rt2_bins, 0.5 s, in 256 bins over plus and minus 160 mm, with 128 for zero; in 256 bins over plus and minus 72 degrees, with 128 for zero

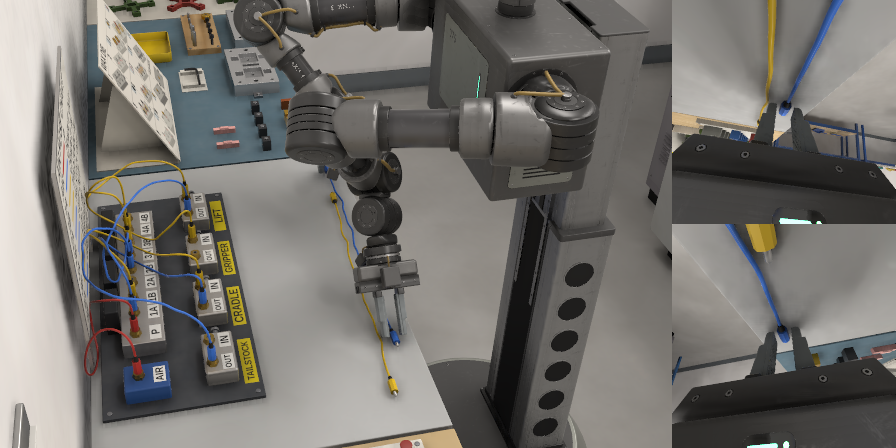R 295 -356 20, 0 -52 -86, 100 -1 0, 21. L 298 203 21, 0 66 -75, -100 0 0, 21. Base. Camera 686 1341 1135, -19 -78 -59, -97 23 1

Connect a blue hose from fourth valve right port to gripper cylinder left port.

0 128 128 126 128 128 128 205 128 128 126 128 128 128 205 128 128 128
